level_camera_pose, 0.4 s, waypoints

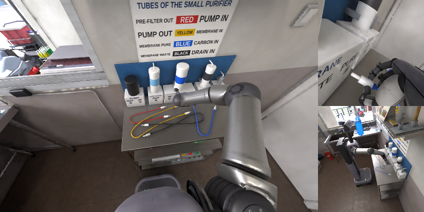R 228 573 476, 15 89 42, 97 -21 8, 3, tips 15 27 90, 18 47 92, 6 38 52, -9 36 46. Base. Head -8 52. Camera 606, 0 79 61, 100 0 0
R557643369515589542597479508003t500500500i500500500m500500500r500500500 B500500500 E500500

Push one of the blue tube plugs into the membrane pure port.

R557643371517590539598479505000t502509496i500491495 B500501500
